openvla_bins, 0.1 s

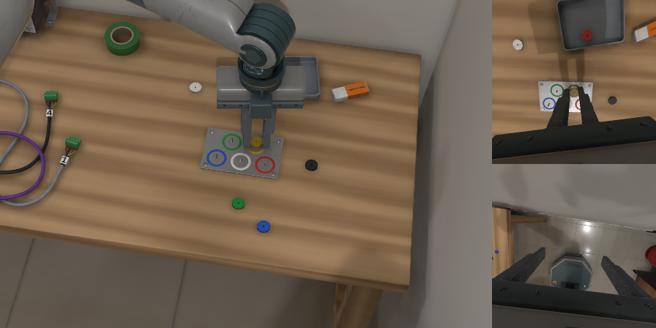R 118 316 813, -3 51 86, -15 85 -51, 128. L 17 -41 1338, -3 51 86, 100 -1 4, 20. Camera 1152, 3 -51 -86

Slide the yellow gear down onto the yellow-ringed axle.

128 128 128 128 128 128 255 128 129 129 128 128 128 24
